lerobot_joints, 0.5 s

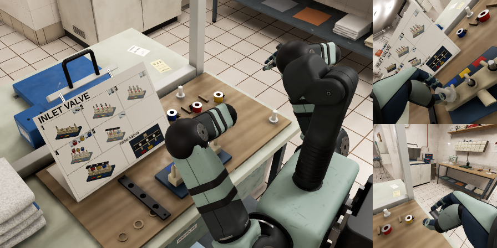R joints 156 -16 -85 136 -60 4 44, 384 -441 273, 67 22 -71, 33 -94 1, 14, tips 13 21 105, 13 58 106, 5 36 62, -8 34 55. L joints 138 -3 68 108 66 -5 20, 447 -41 136, -2 1 -100, -100 -3 2, 11, tips 13 -25 104, 20 -48 106, 5 -50 106, -8 -35 49. Torso joints 703. Camera -71 648 1060, 43 -59 -68, -81 -59 0
{"right_j1.pos": 155.5, "right_j2.pos": -15.9, "right_j3.pos": -84.7, "right_j4.pos": 136.1, "right_j5.pos": -60.2, "right_j6.pos": 4.4, "right_j7.pos": 43.9, "right_grip.pos": 17, "right_thumb_x.pos": 12.8, "right_thumb_y.pos": 21.0, "right_thumb_z.pos": 104.7, "right_index_x.pos": 13.0, "right_index_y.pos": 58.0, "right_index_z.pos": 105.9, "right_middle_x.pos": 5.2, "right_middle_y.pos": 36.5, "right_middle_z.pos": 62.4, "right_ring_x.pos": -8.0, "right_ring_y.pos": 33.9, "right_ring_z.pos": 55.0, "left_j1.pos": 137.6, "left_j2.pos": -3.3, "left_j3.pos": 67.6, "left_j4.pos": 107.6, "left_j5.pos": 66.1, "left_j6.pos": -4.6, "left_j7.pos": 20.3, "left_grip.pos": 14, "left_thumb_x.pos": 12.7, "left_thumb_y.pos": -24.7, "left_thumb_z.pos": 104.3, "left_index_x.pos": 19.7, "left_index_y.pos": -47.6, "left_index_z.pos": 105.5, "left_middle_x.pos": 5.5, "left_middle_y.pos": -50.0, "left_middle_z.pos": 105.6, "left_ring_x.pos": -8.4, "left_ring_y.pos": -34.7, "left_ring_z.pos": 48.9, "t1.pos": 703.0}

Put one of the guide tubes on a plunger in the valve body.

{"right_j1.pos": 155.5, "right_j2.pos": -16.0, "right_j3.pos": -84.7, "right_j4.pos": 136.2, "right_j5.pos": -60.2, "right_j6.pos": 4.4, "right_j7.pos": 43.9, "right_grip.pos": 17, "right_thumb_x.pos": 12.9, "right_thumb_y.pos": 20.8, "right_thumb_z.pos": 104.7, "right_index_x.pos": 12.9, "right_index_y.pos": 57.8, "right_index_z.pos": 105.9, "right_middle_x.pos": 5.1, "right_middle_y.pos": 36.6, "right_middle_z.pos": 62.6, "right_ring_x.pos": -8.0, "right_ring_y.pos": 33.9, "right_ring_z.pos": 55.1, "left_j1.pos": 135.8, "left_j2.pos": -3.7, "left_j3.pos": 66.3, "left_j4.pos": 108.9, "left_j5.pos": 64.7, "left_j6.pos": -1.8, "left_j7.pos": 20.9, "left_grip.pos": 0, "left_thumb_x.pos": 13.6, "left_thumb_y.pos": -32.0, "left_thumb_z.pos": 102.7, "left_index_x.pos": 18.9, "left_index_y.pos": -43.8, "left_index_z.pos": 104.3, "left_middle_x.pos": 5.3, "left_middle_y.pos": -46.2, "left_middle_z.pos": 104.1, "left_ring_x.pos": -8.4, "left_ring_y.pos": -34.7, "left_ring_z.pos": 48.9, "t1.pos": 703.0}
